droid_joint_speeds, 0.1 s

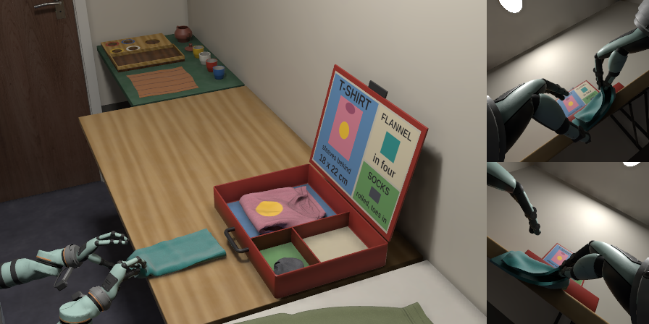R joints 28 23 -38 110 -66 -34 105, 562 -32 804, 85 37 -37, 37 7 93, 0, tips 14 38 105, 19 44 106, 4 54 102. L joints 8 0 -16 113 -45 6 44, 530 61 793, 87 -37 -33, -33 7 -94, 77, tips 13 5 104, 17 -84 106, 3 -84 105. Torso joints 125. Base. Camera 344 -1329 1882, 32 80 -51, 93 -38 -2

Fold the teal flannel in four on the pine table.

[-0.01, 0.00, 0.00, -0.01, -0.05, 0.01, 0.04, 1.00, 0.000, 0.000, 0.000, 0.000, 0.000, 0.000, 0.000, 0.000, 0.000, -0.01, -0.09, 0.07, -0.09, -0.05, 0.19, -0.10, 0.05, 0.000, 0.000, 0.000, 0.000, 0.000, 0.000, 0.000, 0.000, 0.000, 0.000, 0.000, 0.000, 0.00]
